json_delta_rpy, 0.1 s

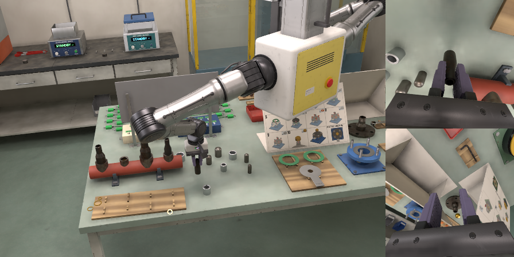R 299 -420 338, 0 0 -100, 52 -85 0, 34. L 270 300 91, 0 0 -100, 50 87 0, 17. Base. Camera -836 1116 1045, 70 -51 -50, -61 -79 -6

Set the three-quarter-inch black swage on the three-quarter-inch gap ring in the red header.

{"left": {"position": {"x": 12.0, "y": 12.0, "z": 15.5}, "rotation": {"roll": 0.0, "pitch": 0.0, "yaw": 0.7}, "grip": 0.12}}
